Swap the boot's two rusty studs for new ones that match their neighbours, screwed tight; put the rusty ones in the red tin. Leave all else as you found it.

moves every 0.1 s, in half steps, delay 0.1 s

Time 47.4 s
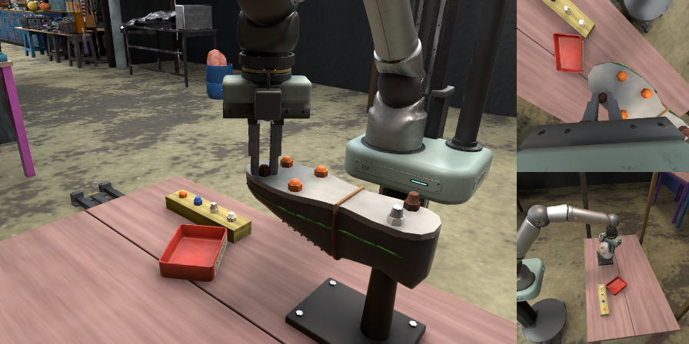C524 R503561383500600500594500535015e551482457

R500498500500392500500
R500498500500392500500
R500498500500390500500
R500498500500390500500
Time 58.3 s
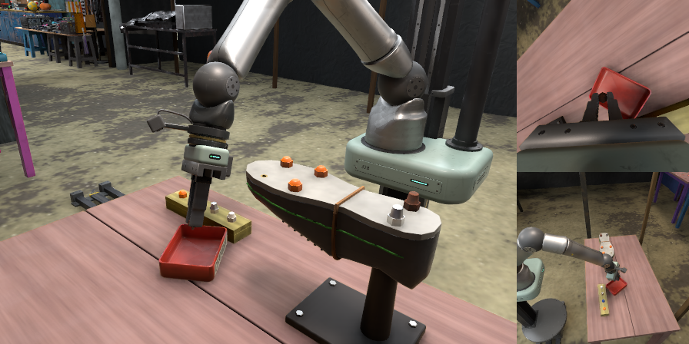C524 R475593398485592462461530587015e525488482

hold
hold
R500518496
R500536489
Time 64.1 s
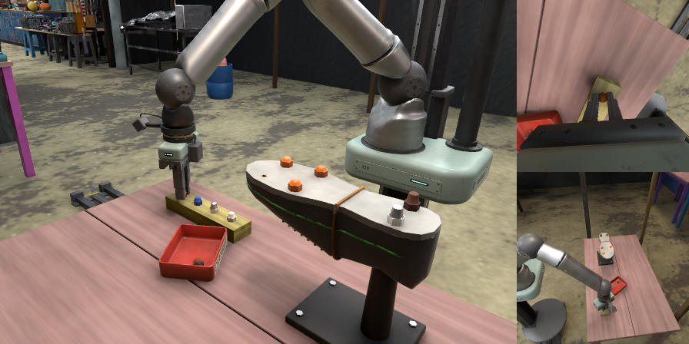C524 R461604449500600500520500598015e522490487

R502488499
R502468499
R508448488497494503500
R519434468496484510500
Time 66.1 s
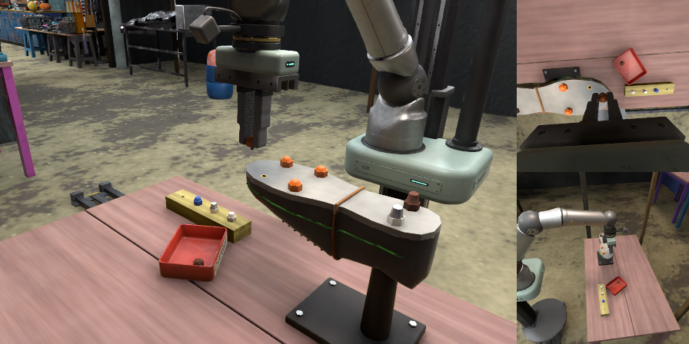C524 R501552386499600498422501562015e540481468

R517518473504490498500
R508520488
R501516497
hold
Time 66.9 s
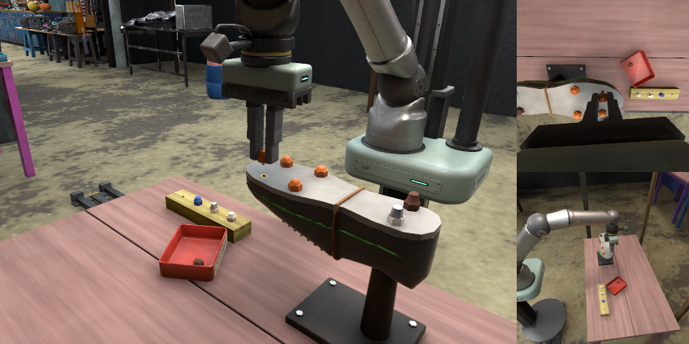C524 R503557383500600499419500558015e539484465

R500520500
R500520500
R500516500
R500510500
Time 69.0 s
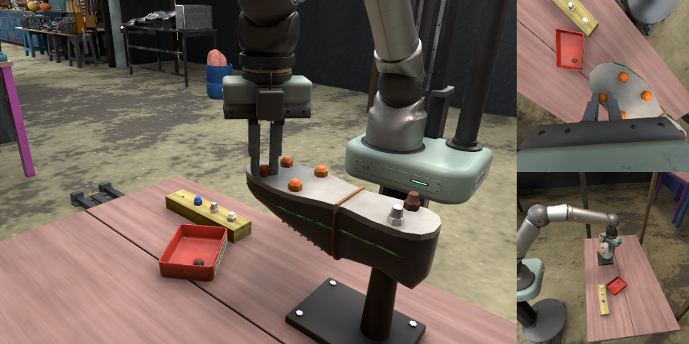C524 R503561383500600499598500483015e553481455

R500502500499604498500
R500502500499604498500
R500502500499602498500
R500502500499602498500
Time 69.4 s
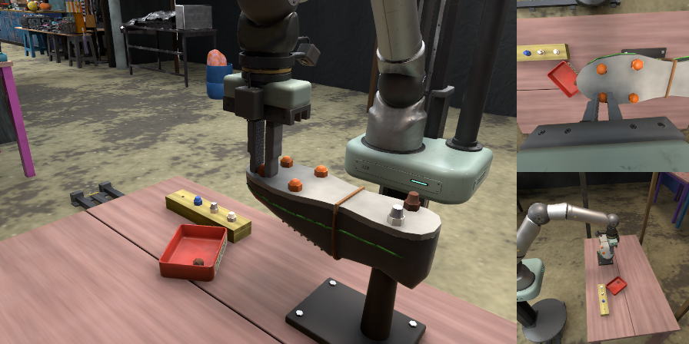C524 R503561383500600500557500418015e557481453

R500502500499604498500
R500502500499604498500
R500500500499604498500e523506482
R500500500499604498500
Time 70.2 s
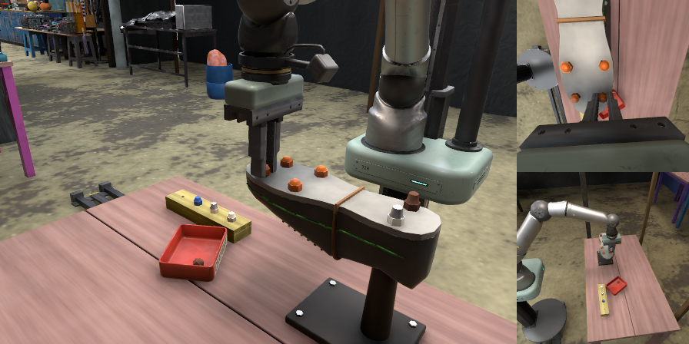C524 R503561383500600500423500436015e566483446

R500498500500602500500
R500496500500602500500
R500496500500604500500
R500496500499604498500
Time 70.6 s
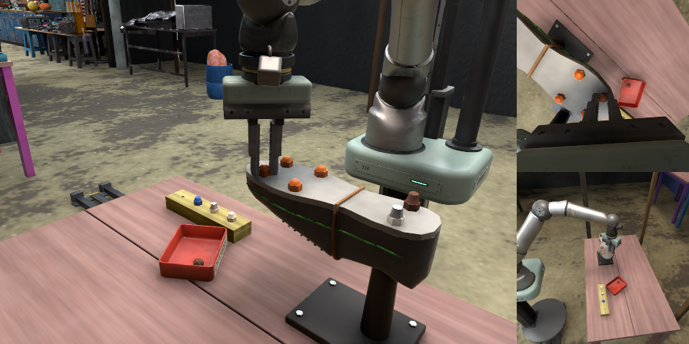C524 R503561383500600500402500520015e570485442

R500494500499596498500
R500494500500558500500
R500494500500520500500
hold
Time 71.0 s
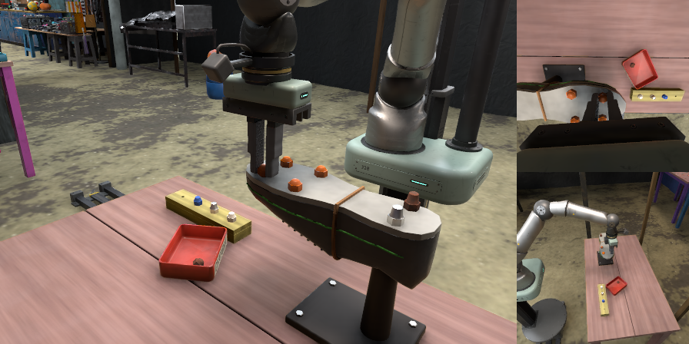C524 R503561383500600500421500561015e572487440

hold
R500494500500500500512
hold
hold
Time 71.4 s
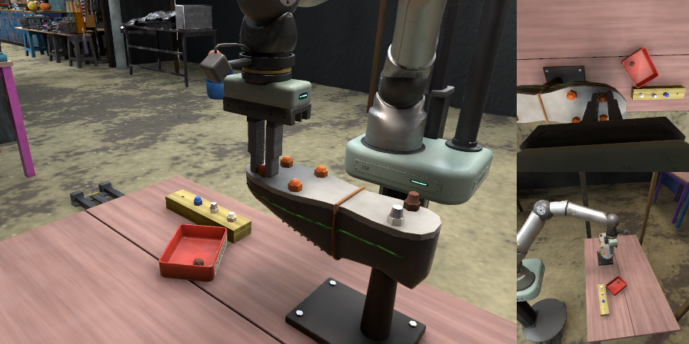C524 R503560383500600500421500562027e572486440

R500504500
R500504500500492500500
R500502500500452500500
R500502500500412500500
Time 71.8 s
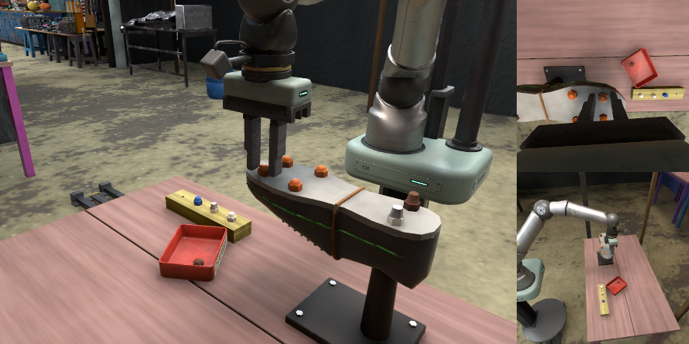C524 R503561383500600500417500556027e571486441

R498502501500394500500
R500502500500390500500
R500500500500390500500
R500500500500392500500
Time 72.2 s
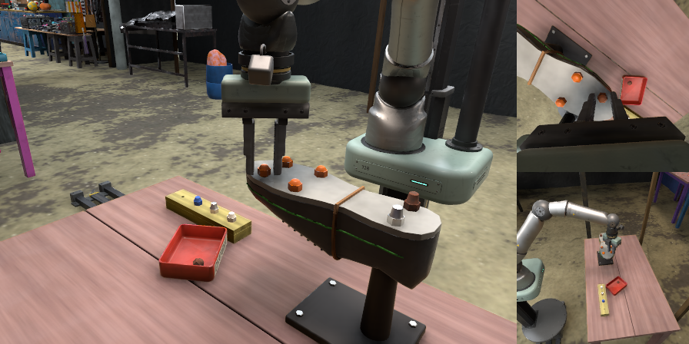C524 R503561383500600500402500479027e567484445

R500500500500390500500
R500500500500390500500
R500500500500390500500
R500500500500390500500
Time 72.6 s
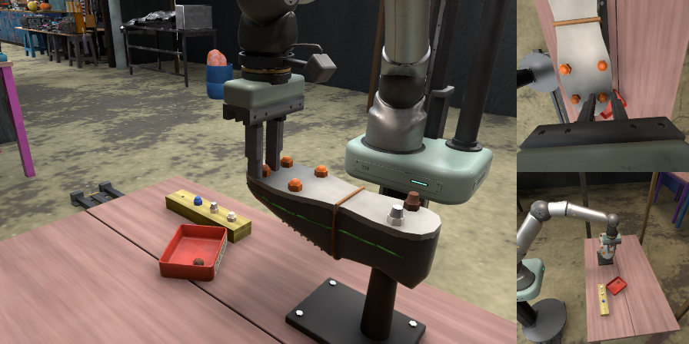C524 R503561383500600500450500413027e562483448

R500500500500392500500
R500500500500392500500
R500500500500390500500
R500500500500390500500
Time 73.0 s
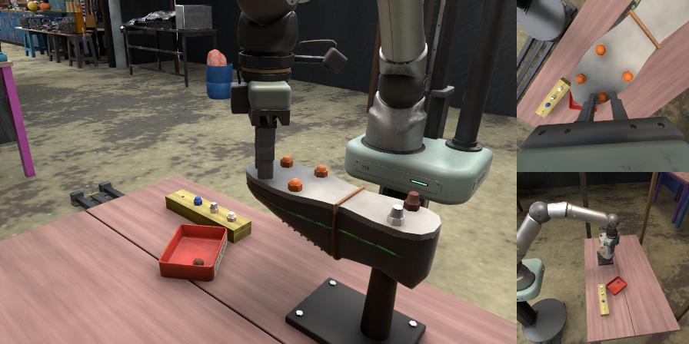C524 R503561383500600500541500409027e558482452

R500500500500390500500
R500500500500390500500
R500500500500392500500
R500500500500392500500
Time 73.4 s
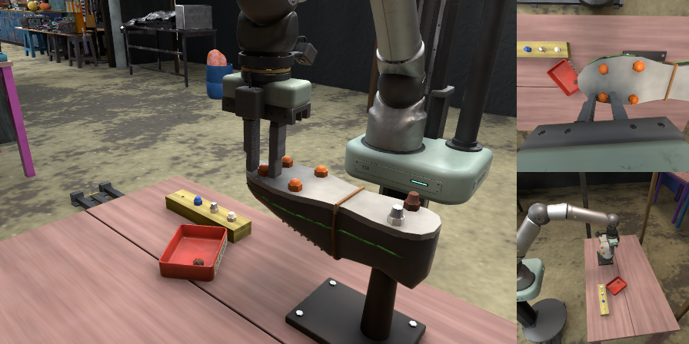C524 R503561383500600500595500469027e554481455

R500500500500390500500
R500500500500390500500
R500500500500390500500
R500500500500390500500
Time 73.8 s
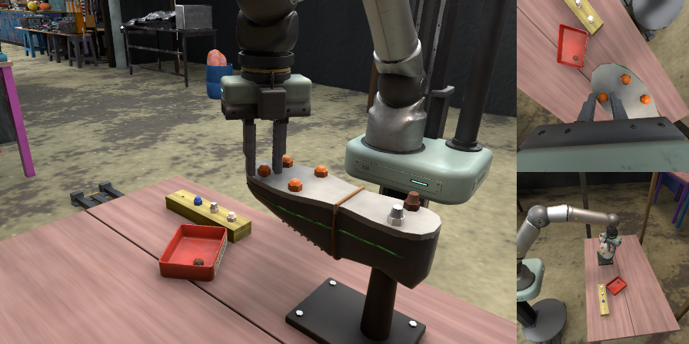C524 R503561383500600500591500541027e550482458

R500500500500390500500
R500500500500392500500
R500500500498392501500
R500500500498390501500
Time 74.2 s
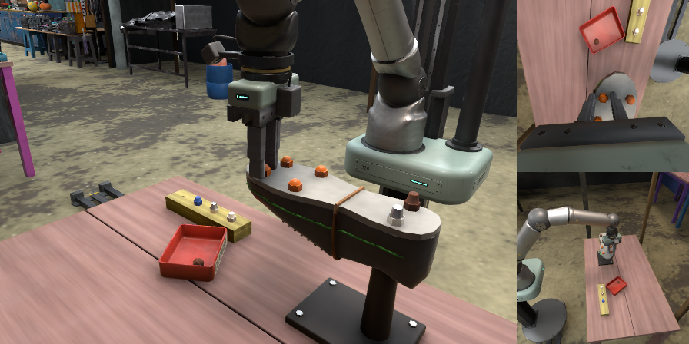C524 R503561383500600500521500598027e545483461

R501500502500390500500
R500500500500390500500
R500500500500390500500
R500500500500400500500e486504508
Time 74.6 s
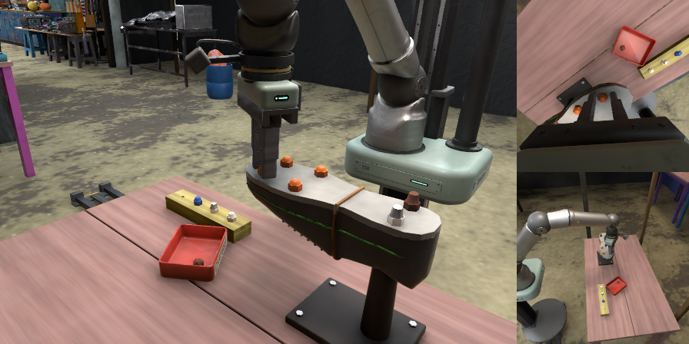C524 R503561383500600500441500581027e540484463

R500500500500438500500
R502500499500478500500
R500502500
hold
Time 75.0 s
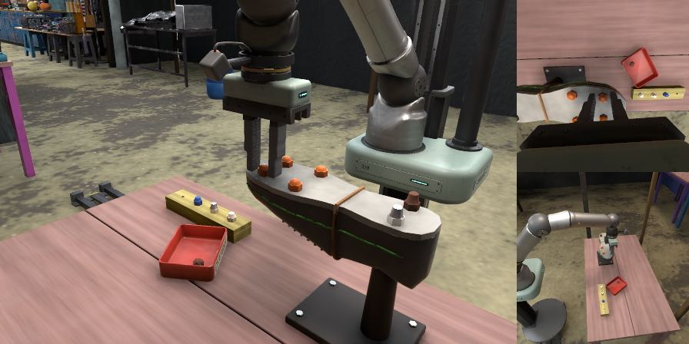C524 R503561383500600500421500561027e539485464

R500500500500500500473
R500500500
hold
hold
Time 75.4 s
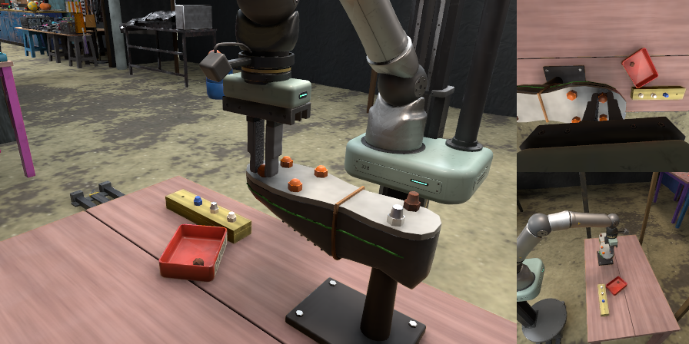C524 R503561383500600500421500561015e539485464

R500500500500508500500
R500500500500548500500
R500498500500588500500
R500498500500606500500
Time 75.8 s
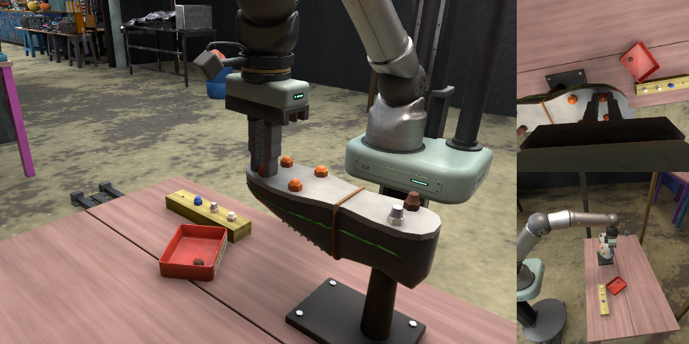C524 R503561383500600500455500590015e541484463

R500498500500610500500
R500498500500610500500
R500498500500608500500
R500498500500608500500
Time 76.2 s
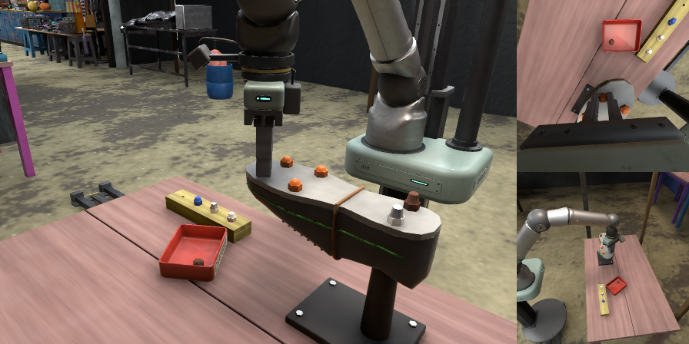C524 R503561383500600500537500593015e546482460

R500498500500610500500
R500498500500610500500
R500498500500610500500
R500498500500610500500
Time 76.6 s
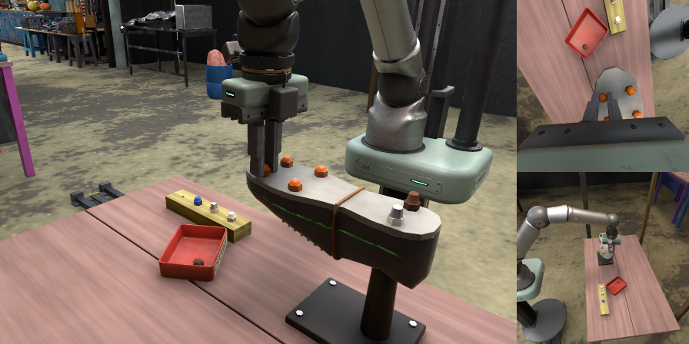C524 R503561383500600500590500544015e551481457

R500498500499608498500
R500498500499608498500
R500498500500610500500
R500498500500610500500
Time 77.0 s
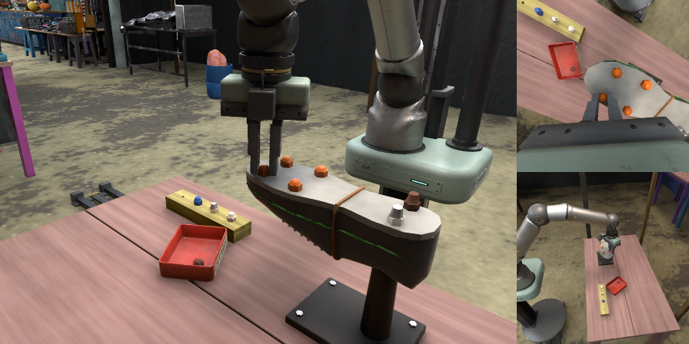C524 R503561383500600500593500463015e555481454

R500498500499610498500
R500498500499610498500
R500498500500610500500
R500498500500610500500
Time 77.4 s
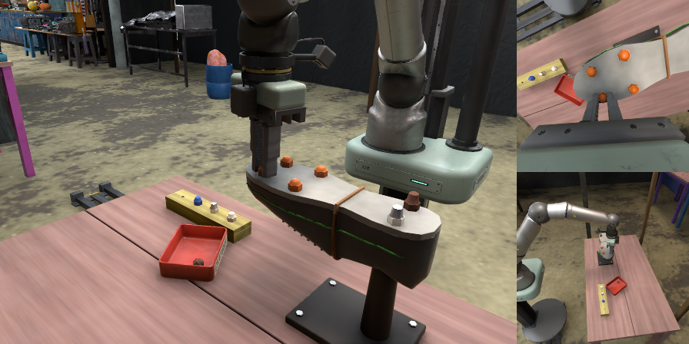C524 R503561383500600500535500406015e559481451

R500498500499608498500
R500498500499608498500
R500498500500610500500
R500498500500610500500
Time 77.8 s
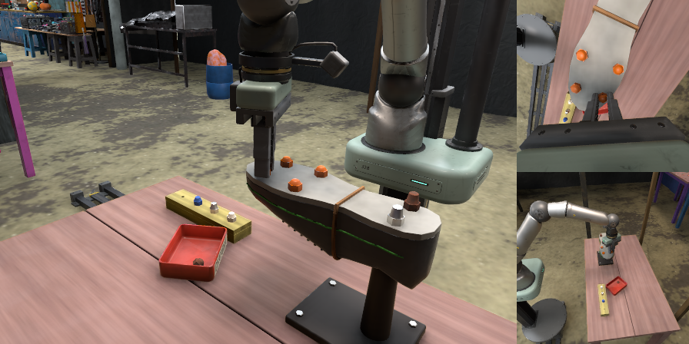C524 R503561383500600500454500411015e563482448

R500498500499610498500
R498498501500610500500
R500498500500610500500
R500498500500610500500
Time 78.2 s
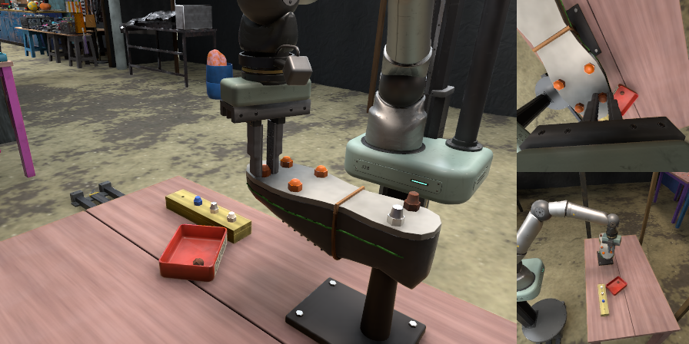C524 R503561383500600500403500475015e567484445

R500498500500610500500
R500498500500608500500
R500498500500600500500
R500498500500564500500
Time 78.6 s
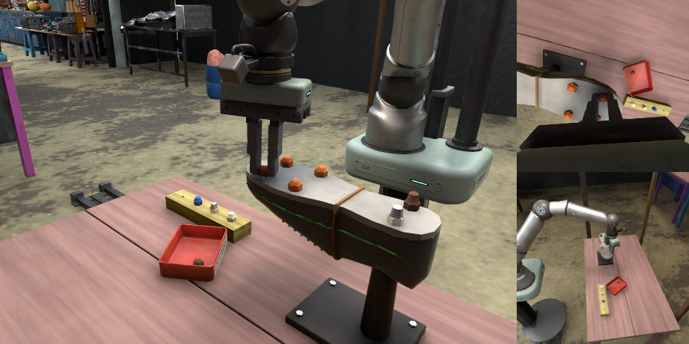C524 R503561383500600500418500558015e571486441

hold
hold
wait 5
R500496500500500500512
hold
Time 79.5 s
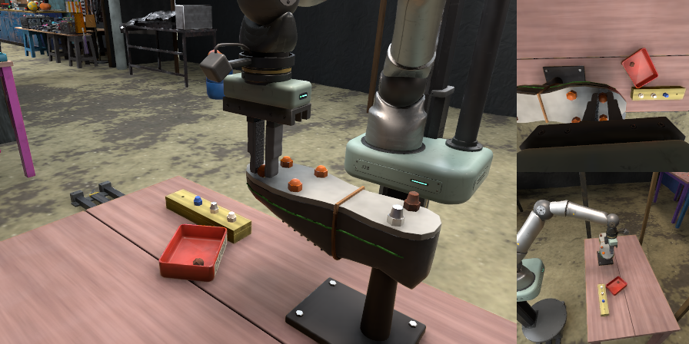C524 R503561383500600500421500561015e571486441

hold
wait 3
R500498500
hold
R500502500500476500500
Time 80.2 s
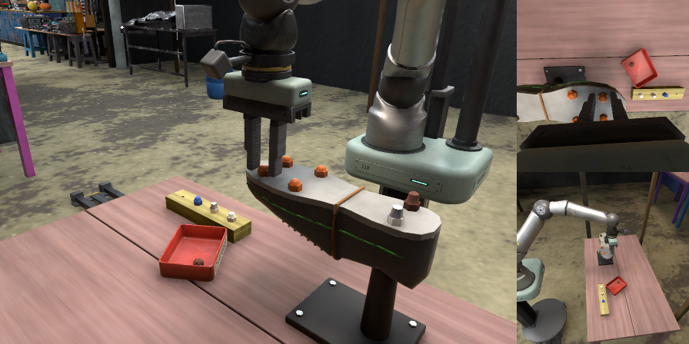C524 R503561383500600500421500561027e571486441

R500502500500432500500
R501500502500400500500
R500500500500390500500
R500500500500390500500
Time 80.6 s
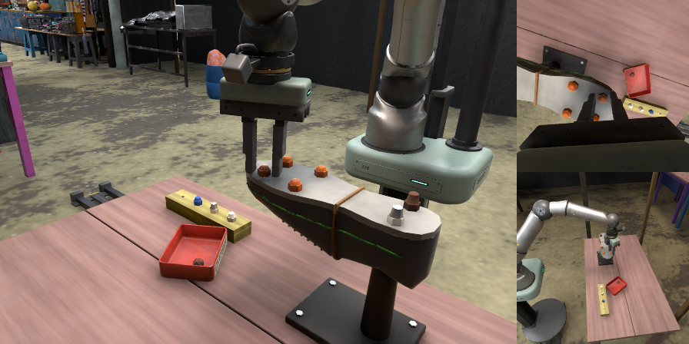C524 R503561383500600500400500500027e568484444

R500500500500392500500e486494513
R500498500500392500500
R500500500500390500500
R500500500500390500500
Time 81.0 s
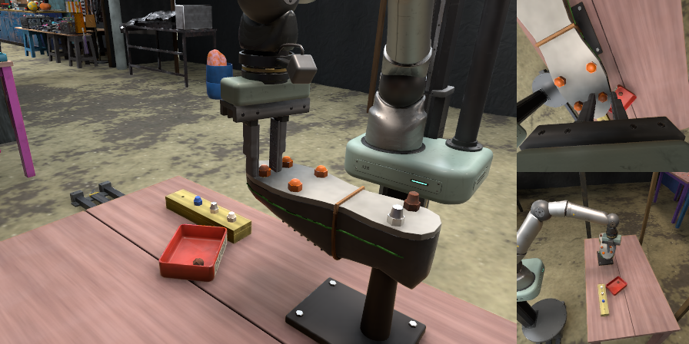C524 R503561383500600500426500433027e564483447

R500500500500390500500
R500500500500390500500
R500500500500390500500
R500500500500392500500
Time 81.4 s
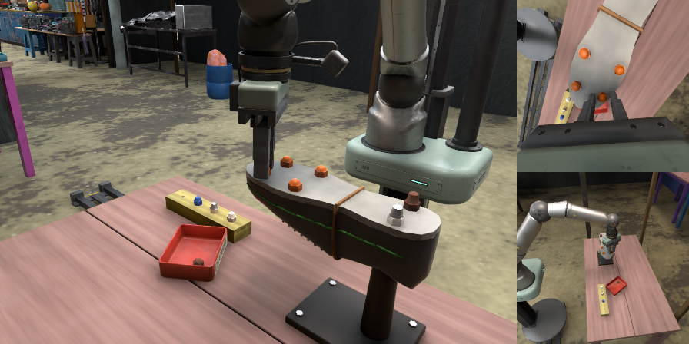C524 R503561383500600500511500401027e560482450

R500500500500392500500
R500500500500390500500
R500500500500390500500
R500500500500390500500
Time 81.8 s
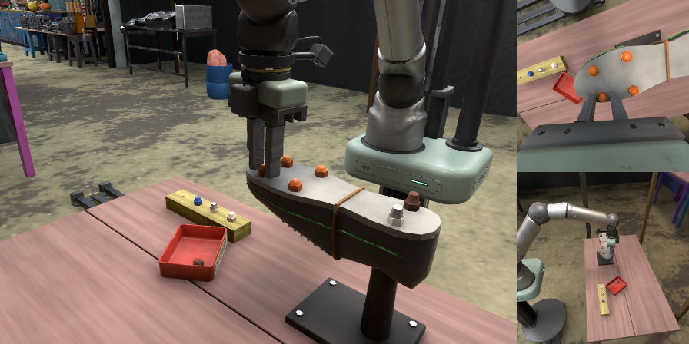C524 R503561383500600500575500433027e556481454

R500500500500390500500
R500500500500392500500
R500500500500392500500
R500500500500390500500
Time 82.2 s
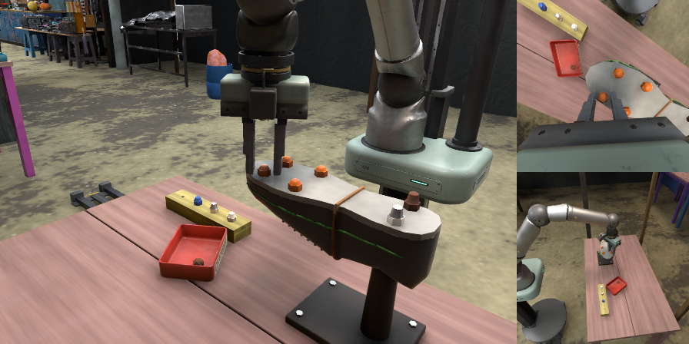C524 R503561383500600500599500510027e551482456

R500502500500390500500
R500502500498390501500
R501500502498390501500
R500498500500390500500
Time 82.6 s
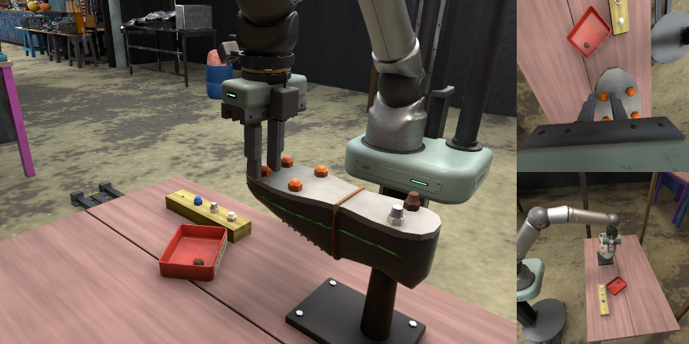C524 R503561383500600499558500581027e547482460

R500500500500392500500
R500500500500392500500
R500500500500390500500
R499500498500390500500
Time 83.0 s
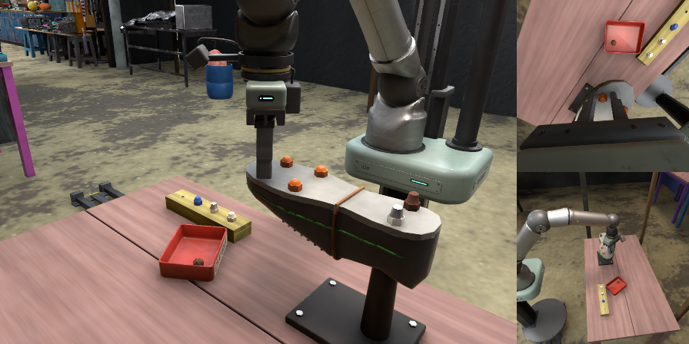C524 R503561383500600500469500595027e542484462

R500500500498390501500
R501500502498416501500
R500500500500460500500
R500500500
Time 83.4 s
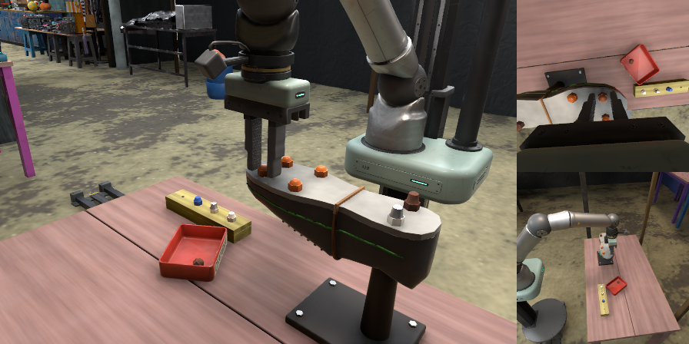C524 R503561383500600499422501562027e539485464

hold
hold
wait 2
R500502500
hold
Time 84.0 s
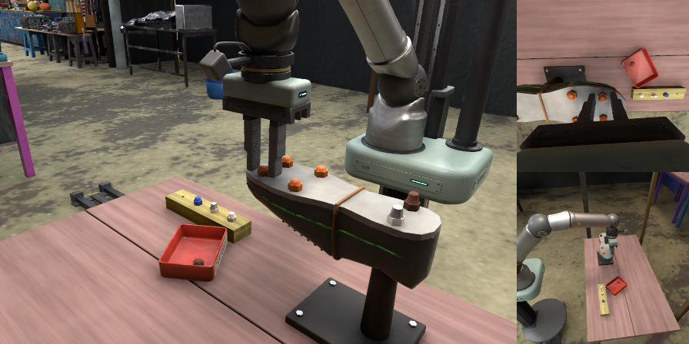C524 R503561383500600500421501561027e539485464

R500502500
hold
hold
R500500500500500500473
hold
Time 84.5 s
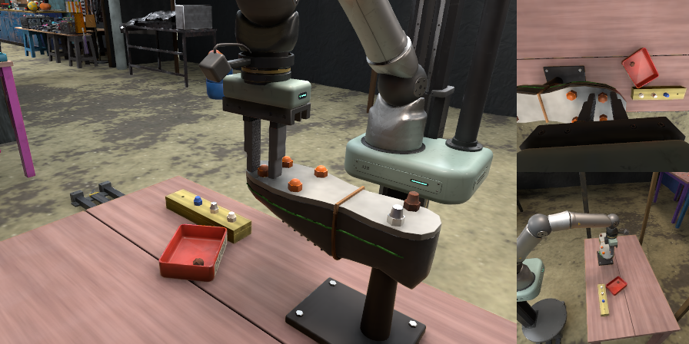C524 R503561383500600500421501561018e539485464

hold
hold
R500500500500508500500
R500500500500546500500
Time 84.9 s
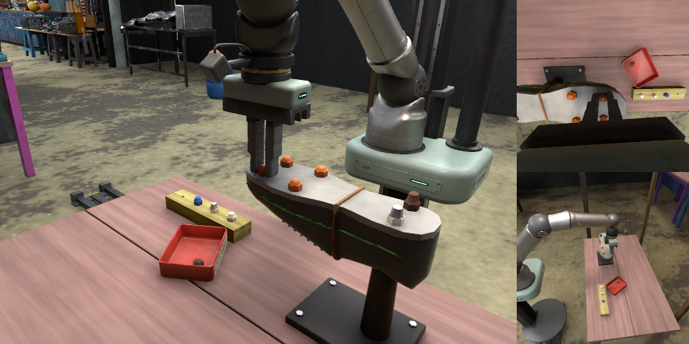C524 R503561383501600499422501563015e539485464

R500500500500588500500
R500500500500606500500
R500500500500610500500
R500500500502610499500
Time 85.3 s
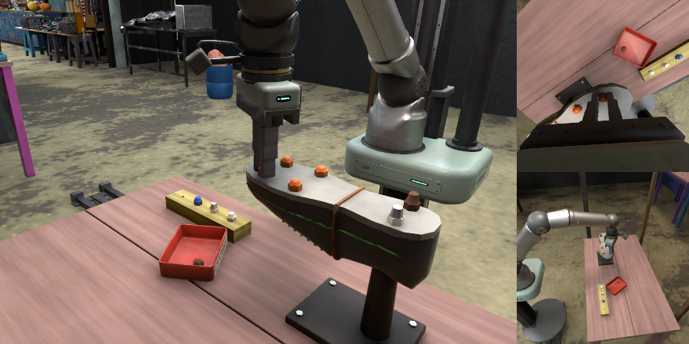C524 R503561383500600499496501600015e543483462

R500500500502610499500
R500500500500610500500
R500500500500608500500
R500500500500608500500
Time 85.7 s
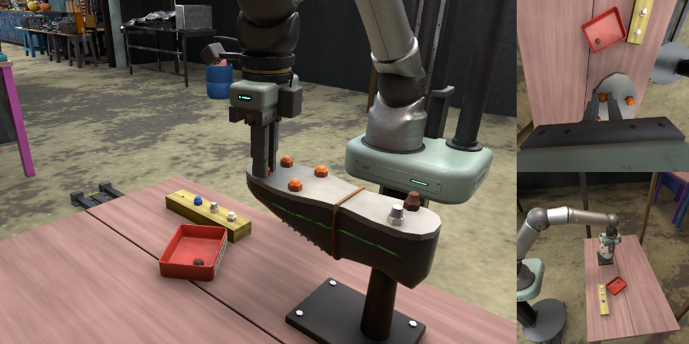C524 R503561383500600499564501577015e548482459

R500500500500610500500
R500500500499610498500
R500500500499610498500
R500500500499610498500
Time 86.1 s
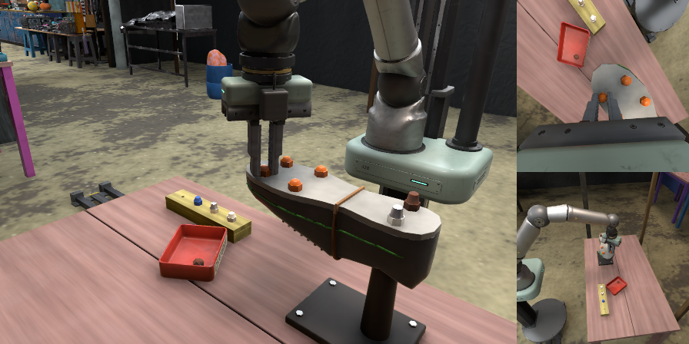C524 R503561383500600500600500494015e552481456

R500500500499610498500
R500500500499610498500
R500500500499608498500
R500500500499608498500
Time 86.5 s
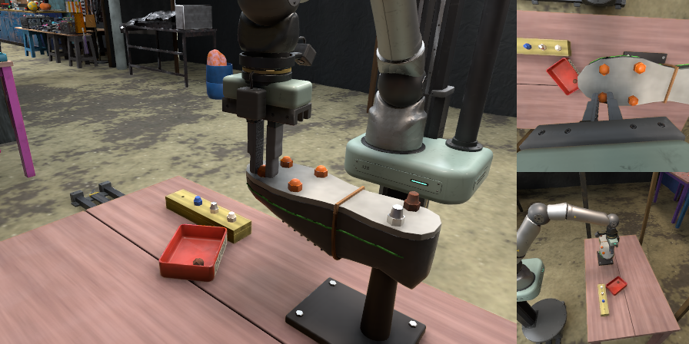C524 R503561383500600500570500429015e557481453

R500500500499610498500
R500500500499610498500
R500500500499610498500
R500500500499610498500
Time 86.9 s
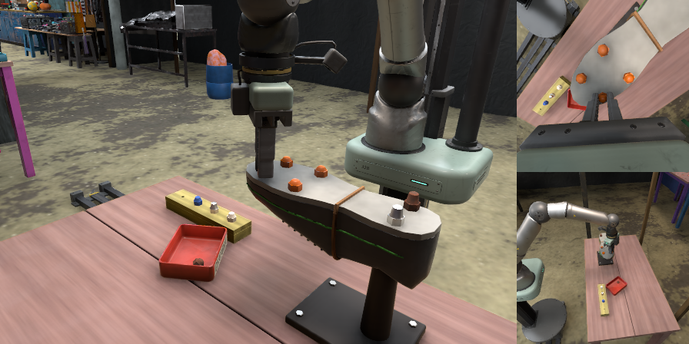C524 R503561383500600500483500401015e561482450

R500500500500610500500e524506481
R500500500500610500500
R500500500499608498500
R500500500500608500500
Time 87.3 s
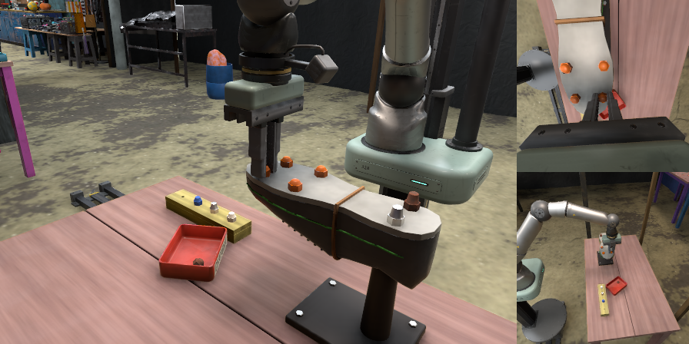C524 R503561383500600500416500446015e565483446

R500500500500610500500
R500500500500610500500
R500500500500610500500
R500500500500610500500
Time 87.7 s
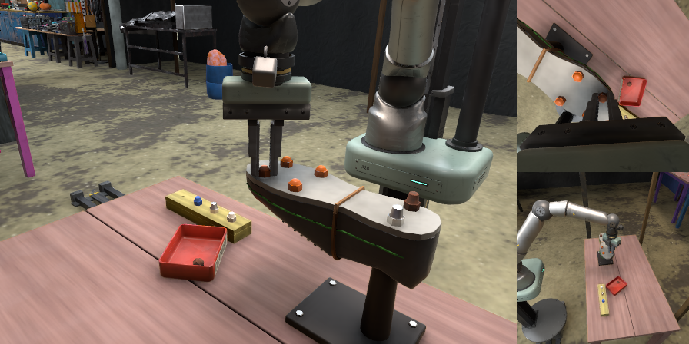C524 R503561383500600500404500527015e569485442

R500500500500602500500
R500500500500562500500
R500500500500520500500
hold
